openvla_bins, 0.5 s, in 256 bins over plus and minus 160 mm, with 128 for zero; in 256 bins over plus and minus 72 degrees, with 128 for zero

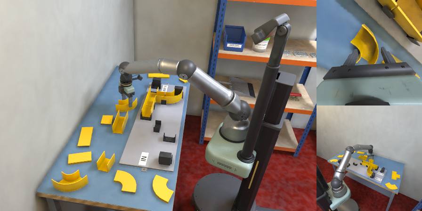R -186 -22 1638, -3 81 58, 55 50 -67, 70. Base. Camera 980, 3 -82 -58

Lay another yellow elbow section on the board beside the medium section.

128 139 136 128 128 128 106 128 128 128
